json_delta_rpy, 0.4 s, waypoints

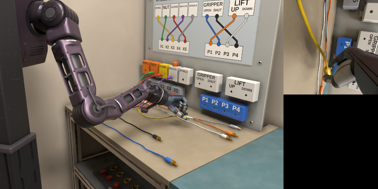R 295 -562 48, -19 -76 -63, 96 -27 4, 3, tips 13 28 104, 15 50 105, 5 37 53, -8 34 49, -18 34 44. Base. Camera -652 -627 408, 93 25 -28, 26 -97 1

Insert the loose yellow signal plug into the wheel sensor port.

{"arm": {"position": {"x": 14.7, "y": 109.0, "z": 50.1}, "rotation": {"roll": -9.6, "pitch": -4.4, "yaw": 16.6}, "grip": 0.00, "thumb": {"thumb_x": 3.0, "thumb_y": 14.9, "thumb_z": -5.0}, "index": {"index_x": 1.1, "index_y": -15.0, "index_z": -5.8}, "middle": {"middle_x": 0.0, "middle_y": 0.5, "middle_z": -0.8}, "ring": {"ring_x": 0.0, "ring_y": 0.5, "ring_z": -1.0}, "little": {"little_x": 0.2, "little_y": 0.5, "little_z": -0.4}}, "base": {"forward": 0.1, "left": 0.0, "turn_left": 0.0}}
